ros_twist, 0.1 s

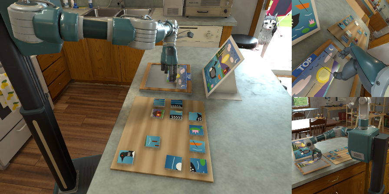R 572 -15 987, 2 8 -100, -21 -97 -9, 58, tips 15 10 124, 24 83 125, 7 84 125, -10 40 66, -21 39 59. Base. Camera 286 -835 1472, 15 80 -58, 98 -20 -2

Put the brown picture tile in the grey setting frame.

twist: {linear: {x: -0.047, y: -0.080, z: 0.001}, angular: {x: -0.23, y: 0.03, z: 1.56}}
gripper: {position: 0.058}
thumb: {thumb_x: 0.000, thumb_y: 0.000, thumb_z: 0.000}
index: {index_x: 0.000, index_y: 0.000, index_z: 0.000}
middle: {middle_x: 0.000, middle_y: 0.000, middle_z: 0.000}
ring: {ring_x: 0.000, ring_y: 0.000, ring_z: 0.000}
little: {little_x: 0.000, little_y: 0.000, little_z: 0.000}
cmd_vel: {linear: {x: 0.000, y: 0.000}, angular: {z: 0.00}}
